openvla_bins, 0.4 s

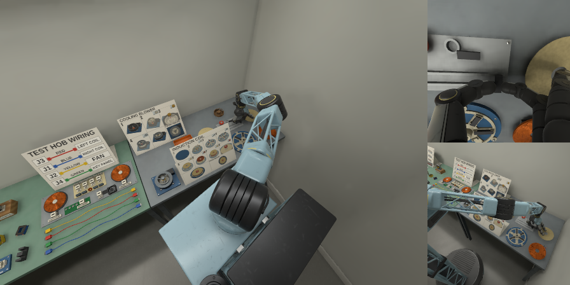R 226 -184 1474, 6 55 83, 86 -45 23, 8, tips 0 -17 158, 30 116 165, 0 14 160, -30 116 165. Base. Camera 1132, 0 -57 -82

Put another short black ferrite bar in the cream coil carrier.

142 159 88 128 113 104 7 128 128 128 128 128 128 128 128 128 128 128 128 128 128 128
